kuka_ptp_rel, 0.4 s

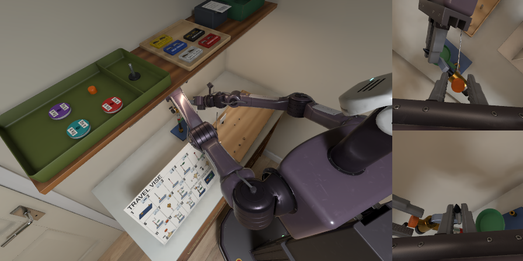R joints 67 5 -81 52 -11 -5 -63, 734 163 217, 64 68 -35, 29 -64 -71, 12. L joints 71 0 11 33 -2 -110 60, 701 225 268, -9 -18 -98, -88 47 0, 33. Torso joints 834. Base. Camera 15 390 988, 55 -20 -81, -41 -91 -5

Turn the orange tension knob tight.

R: GRIP(0.2)
L: PTP_REL {A1 -5.44, A2 -0.92, A3 -3.87, A4 10.06, A5 16.20, A6 0.84, A7 17.42}
